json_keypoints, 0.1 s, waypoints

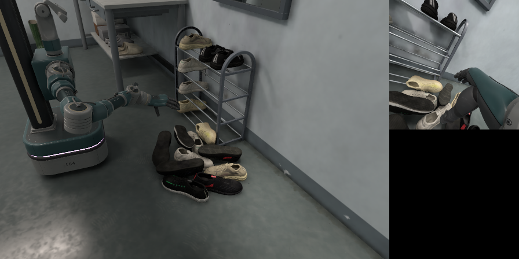R 538 -258 355, 44 13 -89, 89 -17 42, 96, tips 15 -11 123, 21 104 125, 4 104 125, -13 104 122, -27 101 104. Base. Camera 230 -1423 1057, 31 76 -57, 93 -36 2
{"arm": {"points": [485.5, -273.8, 461.6, 486.4, -248.4, 330.7, 590.0, -268.3, 379.1], "thumb": [14.8, -10.7, 123.2], "index": [21.2, 104.3, 124.6], "middle": [3.8, 104.4, 125.1], "ring": [-12.9, 104.3, 121.9], "little": [-27.0, 100.5, 104.3]}, "base": [0.0, 0.0, 0.000]}

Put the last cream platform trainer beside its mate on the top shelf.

{"arm": {"points": [485.0, -273.6, 462.2, 486.1, -248.3, 331.4, 589.5, -268.0, 379.7], "thumb": [14.9, -10.0, 123.2], "index": [21.2, 104.5, 124.6], "middle": [3.8, 104.6, 125.1], "ring": [-12.9, 104.5, 121.8], "little": [-27.6, 103.0, 102.8]}, "base": [2.0, -108.5, 0.237]}
